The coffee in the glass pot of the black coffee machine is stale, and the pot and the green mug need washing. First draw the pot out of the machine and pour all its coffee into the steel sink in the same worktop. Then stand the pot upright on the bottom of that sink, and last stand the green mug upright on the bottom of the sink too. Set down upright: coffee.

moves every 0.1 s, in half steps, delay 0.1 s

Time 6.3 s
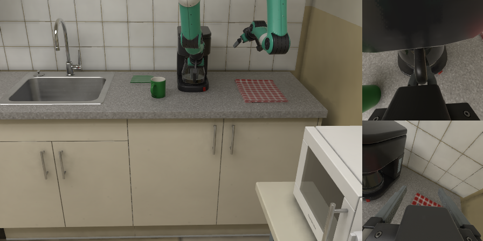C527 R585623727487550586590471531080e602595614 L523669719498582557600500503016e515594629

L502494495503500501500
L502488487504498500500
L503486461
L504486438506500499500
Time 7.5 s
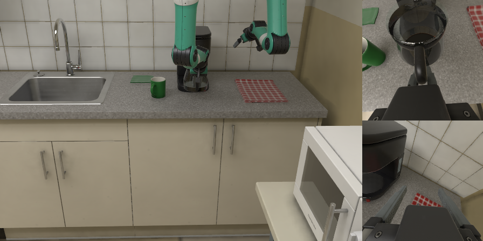C527 R585623727487550586590471531080e602595614 L525667682498581558600500504017e508601591

L501480375502520499500
L497474385503526501500
L496474408503526501500
L496478436503520501500
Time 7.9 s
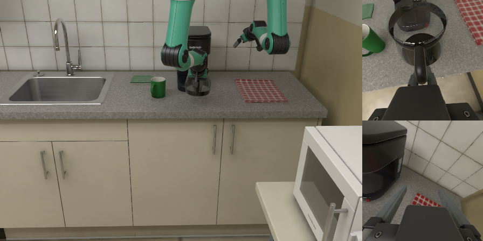C527 R585623727487550586590471531080e602595614 L525664658505581558600500491017e499597572

L497484467
L498490488503506498500
L498494497
hold
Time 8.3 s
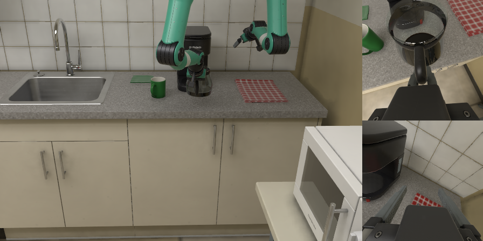C527 R585623727487550586590471531080e602595614 L525662652509581557599500484017e495593564

hold
L499496503504500500500
hold
hold
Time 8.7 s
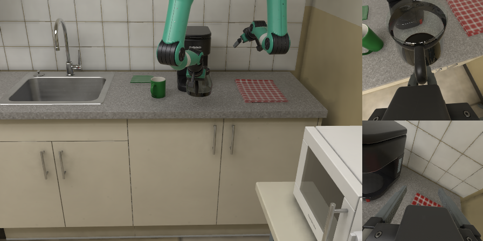C527 R585623727487550586590471531080e602595614 L525662652510581557599500484017e496593564

L498496501504500500500
hold
hold
L500498500
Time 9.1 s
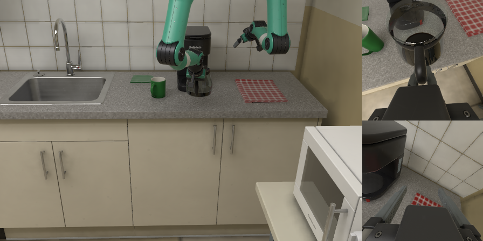C527 R585623727487550586590471531080e602595614 L525662652510581558599500484017e495593564

hold
hold
hold
B500502499
